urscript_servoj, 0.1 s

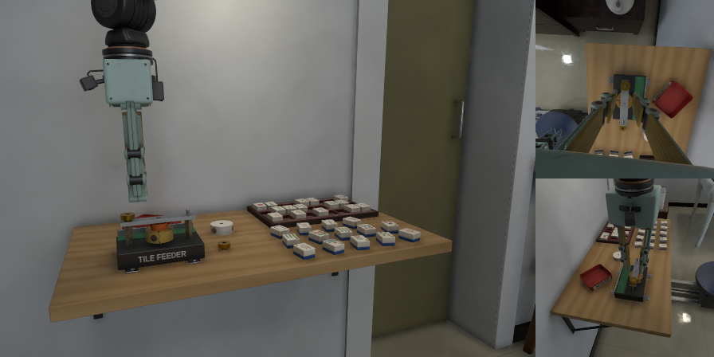R joints -44 59 77 0 44 139, 705 648 153, -1 -1 -100, 100 -9 -1, 38. Torso joints 241. Camera -105 684 312, 92 -36 -18, -36 -93 0
servoj([-0.7661, 1.0383, 1.3404, -0.0032, 0.7746, 2.4295])
rq_move(199)
set_torso([0.241])

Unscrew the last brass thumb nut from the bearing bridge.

servoj([-0.7786, 1.0595, 1.3027, 0.0049, 0.7826, 2.6720])
